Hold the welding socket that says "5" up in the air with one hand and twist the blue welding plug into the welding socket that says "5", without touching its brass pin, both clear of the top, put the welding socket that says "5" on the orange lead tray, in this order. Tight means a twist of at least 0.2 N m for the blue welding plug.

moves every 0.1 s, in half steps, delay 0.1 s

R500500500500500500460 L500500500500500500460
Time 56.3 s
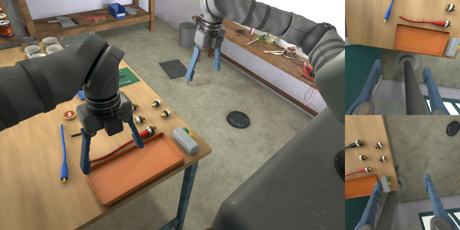C543 R532620440500600500581500558124e612572422 L468617338500600500581500559124e418550271

R497502500500496500460 L496502505500494500460
R493506499500492497460 L490506509499486502460
R488510498499484494500 L482512516497474503500
R484514497499478492460 L475516521499462504500
R483516496499474492460 L468520526499456504460
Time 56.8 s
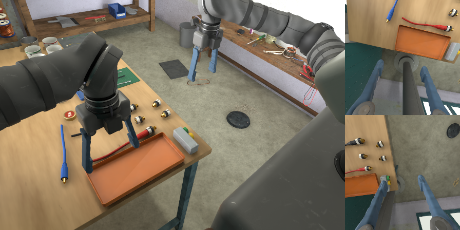C543 R530621439502600500577498564077e609572423 L465618340499600499573502568085e418551272

R480518496499474492467 L467520527498452506460
R481518497499474492500 L466522529498452506460
R480518496499472492500 L466520529498452506470
R481518497499472492500 L467520527498452506500
R480518496499472492500 L467520527499452504500
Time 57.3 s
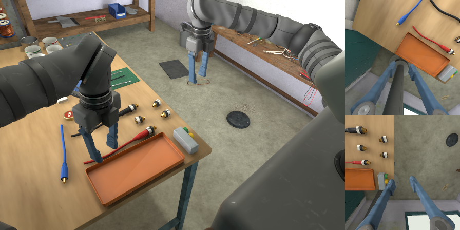C543 R526625439509600500563495578044e602574423 L458623346496600496546505589038e418553276

R480518499499474492500 L467522527498452506500
R478518498499472492500 L467520527498452506500
R480518496499472492500 L466520529498452506500
R480518496501472490500 L466520529498452506500
R481518497501472490500 L467522527499452504500
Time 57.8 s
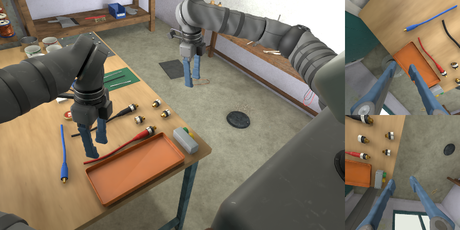C543 R523628438514599501547492588044e595575424 L452626351494600493516508598038e419555280

R478520498499472492500 L467522527499452504500
R480520499499472492500 L468522526498452506500
R478522498499474492500 L467522524498454506500
R480522496499474492500e463522495 L466522522498454506500
R480524496499472492500 L468524520499452507500
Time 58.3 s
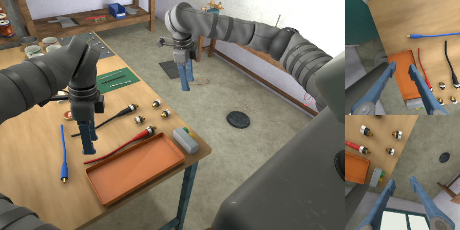C543 R518632438520598504528490595044e588577423 L445631356494599489481510598038e420559285

R480524496499472492500 L469524518498452506500
R480524499499472492500e468506494 L469526516498452506500
R478524498501472490500e468502494 L469526513498452506500
R480524499499472492500 L470528511498452506500
R480526496499472492500 L471530510498452506500
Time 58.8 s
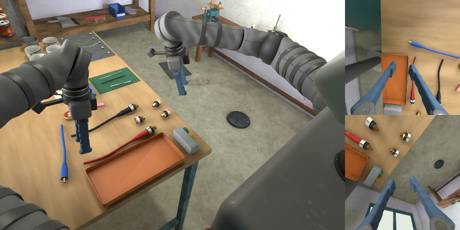C543 R514637437526596508508490599044e581580422 L439636360495599485448510585038e421563289

R481528497499472492500 L470530508498452506500
R478528498499472492500 L469532506501452506500e499532504
R478528498499474492500 L469532503499454504500e499534502
R478530498499474492500e469512490 L470532501498454506500
R480530496499474492500e472508490 L469534500498452506500
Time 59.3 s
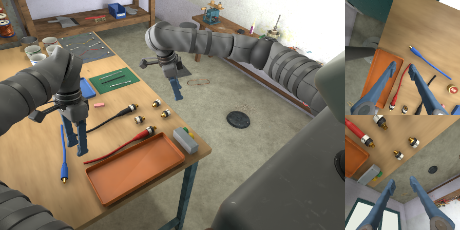C543 R510643437530595512488491599044e574584420 L432643361497598482422509562038e422568291

R480532499499472492500 L472534500498452506500
R480532499499472492500 L472534500498452506500
R478532498499472492500 L470532501498452506500
R480532496499472492500 L472534500498452506500
R480532496499472492500 L469534500498452506500
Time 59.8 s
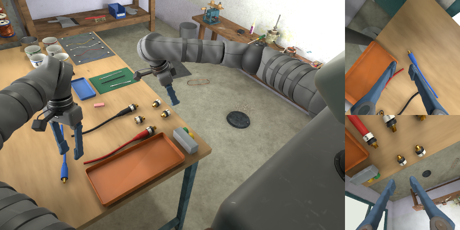C543 R505650436533593518466494594044e567589417 L426650361501598479404507528038e422575292

R480532499499472492500 L470534498498452506500
R480532499501472493500 L470532501498452506500
R478532498501472493500 L472532500498452506500
R478532498499472492500 L472534500498454506500
R478532498501472490500 L470534501498454506500
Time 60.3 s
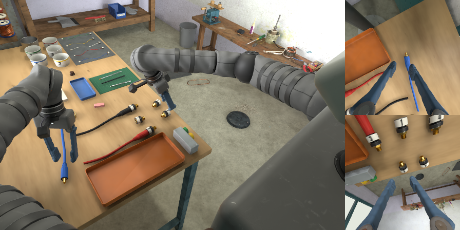C543 R501657436534591524447497585044e561595413 L420657361504597478400503493038e423580294

R481530497499474492500 L472532500499456504500
R481526497501478493500 L476526501499462504500
R488518498501484496500 L483518499500474503500
R493510499 L492510501500486503500
hold
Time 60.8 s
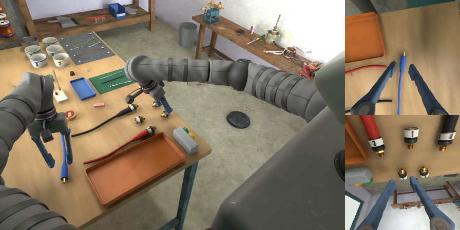C543 R498662436535589529436500577044e558600410 L415662361507597478405501469038e424584294

hold
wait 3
L500502500
R502504501 L500506500
R502508504 L501510498
R502512504 L501514498500498500500
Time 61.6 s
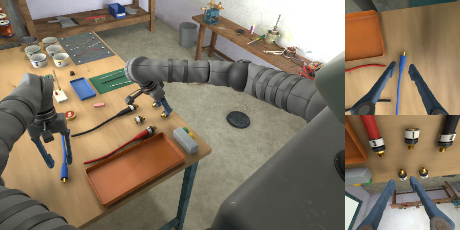C543 R498662436535589530435500576044e558600410 L415663361507597479405500469038e424585294

R502514504 L501514498
R503514503499500502500 L500514500
R503512503 L500514500
R505512504 L500514500
R502512504 L501514498
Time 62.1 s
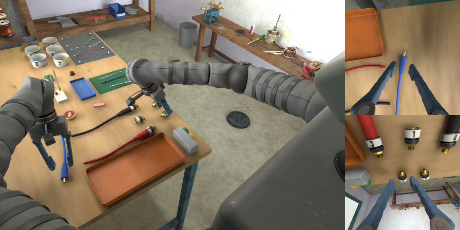C543 R498665437535589529435500576044e559602410 L415666361507597479405500468038e424586294

R502512504 L500514497
R502512501 L501514498
R502512501 L500514497
R502514501 L501516498
R503514503 L501516498
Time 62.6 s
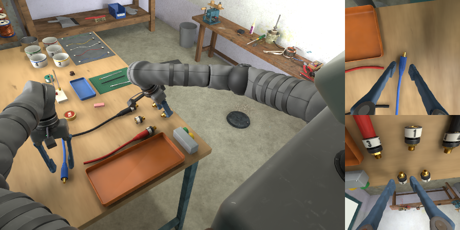C543 R499667437534589529435500576044e559603410 L415668361507597479405500468038e425588294

R503512503 L501516498
R503512503 L500514500
R503512503e499514494 L500514500
R502512501 L500514500
R502512501 L501514498
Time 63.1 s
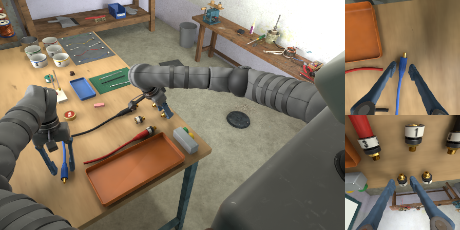C543 R499670438534589529435500576044e559606409 L415672361507597479405500468038e425590294

R502512501 L500512497
R502510501 L500510497
R502508501 L500508497
R502506501 L500506500
R502508501 L500506500
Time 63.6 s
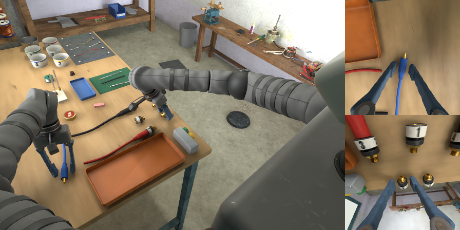C543 R500672438534589529435500576044e560607408 L416674360507597479405500468038e425591294

R502508501 L500506500
R502508501 L501508498
R502508501 L501510498
R500498500 L500500500
hold
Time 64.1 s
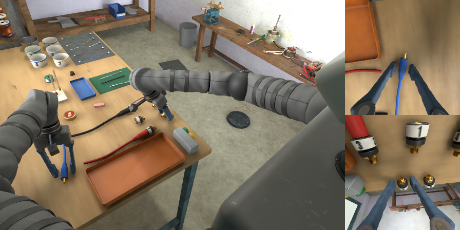C543 R500674438534589529435500576044e560608408 L416675360507598479405500468038e425591294

hold
hold
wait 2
R500502500 L501500498
R500506500501500498460 L503498497500500500462
R498506499501498498460
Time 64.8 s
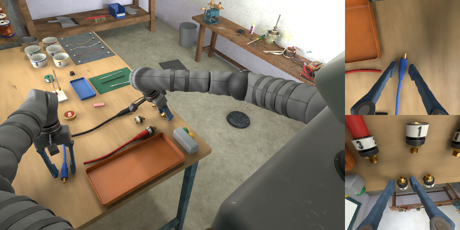C543 R500673438534589529435500576044e560607408 L416675360507597479405500468038e425591294

R498504499501498498460
hold
R500502500500500500469
R500500500
hold
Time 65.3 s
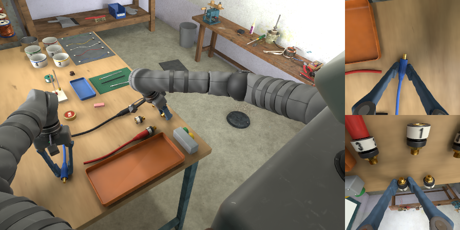C543 R500674438535589530435500576028e559608408 L416674360507597479405500468020e425591294

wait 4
R495474496 L499476504
R489444491499500502500 L499450507498498499500
R480408483493502505500 L501416511497494497500
R475390477485506511500 L507398511494488495500
R475398471476510519500 L515402513489478494500
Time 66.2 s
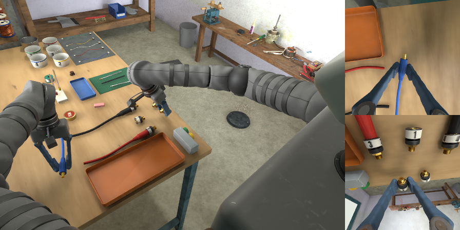C543 R497662436532591527435500576028e559601411 L416664361509597478406501465020e424585295

R474414468470512527500 L523416514486470491500
R476432470466514532500 L528436513485464490500
R477442471465516533500 L528446513483462489500
R477446471465516533500 L531454510483462489500
R477448471465514533500 L529454512483462489500
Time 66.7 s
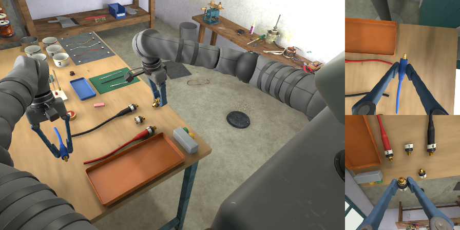C543 R492647429513599504443505582028e565594415 L421649364522593472418502443020e428578302

R477448471465514533500 L529456512483462489500
R477446471465514533500e536510509 L529454512483462489500
R476446472465514533500 L529454512483462489500
R476446472463514535500 L529456512483462489500
R476446472465514533500 L529456512483462489500
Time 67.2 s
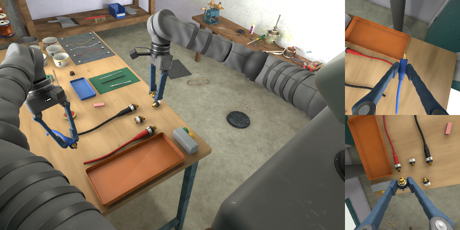C543 R487636423489597479449513585028e572595417 L427640366537588469436500423020e432574308

R477444471466514534500 L529456512483462489500
R477444471466514534500 L531454513483462489500
R477444471465514536500 L529454512483462489500
R478444474463514535500 L531454513483462489500
R478444474463514535500 L531456513483462489500
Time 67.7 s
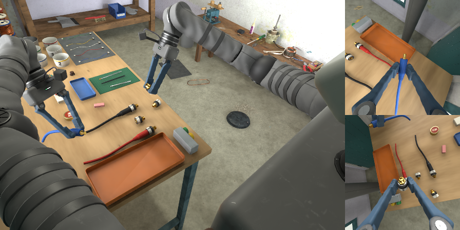C543 R483625418465585461453520586028e578599418 L433631368551581471458494410020e434573311

R478444474465514533500 L531456513483462489500
R478444474465514533500 L529456512485460487500
R478442474466514534500e521550484 L529454512485460487500
R478442474466514534500 L529456512485460487500
R478442474465514536500 L528456513483462489500
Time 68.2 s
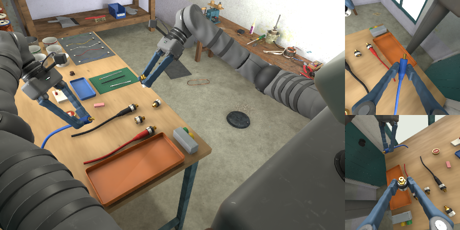C543 R477612412440559446456531584028e585609415 L440621371565573480486485402020e432572309

R479442475463514535500 L528456513483462489500
R479442475463512535500 L528454513483462489500e479526469
R479442475463512535500 L528456510486462488500
R479442475466514534500 L528456510485462487500
R479440475466514534500 L525456510485462487500
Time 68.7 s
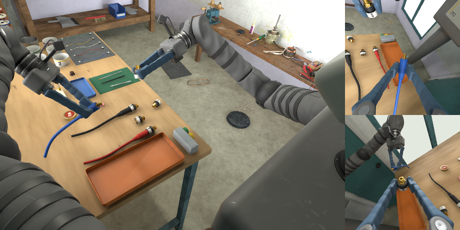C543 R473601407425532441455540580028e587618411 L445613374574567490509475404020e429576304

R481440476466514534500 L527456512483462489500
R479440475463514535500 L527458512483460489500
R480442478463514535500 L526458509483460489500
R481442476463514535500 L526456509485460487500
R481444479466514534500 L525458510485462487500
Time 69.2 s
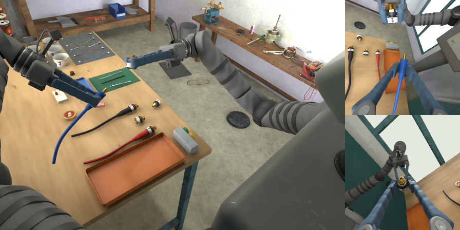C543 R469588402415495447451548573028e586634399 L452603376580560506535461415020e425586296

R482446477467514533500 L524458512485462487500
R481458473470512530500 L522460511485464487500
R478472466474510525500e460554423 L521462509486468488500
R480490465e467542433 L518470510489474491500
R481506466492504509500e477528452 L515476510492482494500
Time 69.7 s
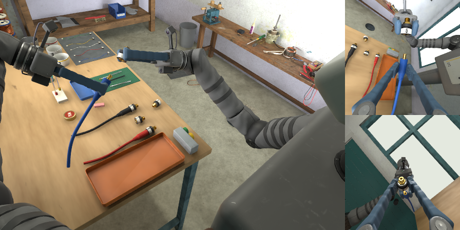C543 R464580396415468457447552567028e579645384 L456595378581555520551450430020e425593292

R489510478e491514474 L509486508495490496500
hold
hold
hold
hold
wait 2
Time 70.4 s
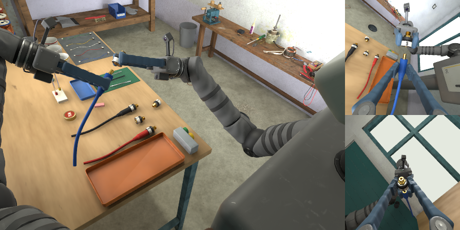C543 R463581393415466458447552567028e577647381 L457594379581554522553448433020e425595292

L508494509495502496500
L515488520495506493500
L516484524495506493500
R500500500 L512486520
L507490514
L505492509
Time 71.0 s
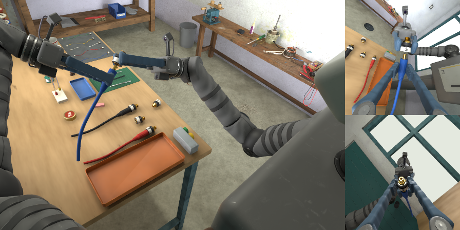C543 R463581393415466458447552567028e577647381 L460591383584552519549444433020e427591298

L504494508502496501500
L503494505503496505500
L503496505505494507500
L503496505505494509500
L502498504505494509500
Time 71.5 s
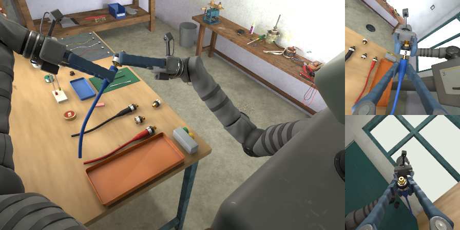C543 R463581393416466458446552567028e577647381 L460590384582554522553447434020e427592297

L502496504505494509500
hold
hold
hold
hold
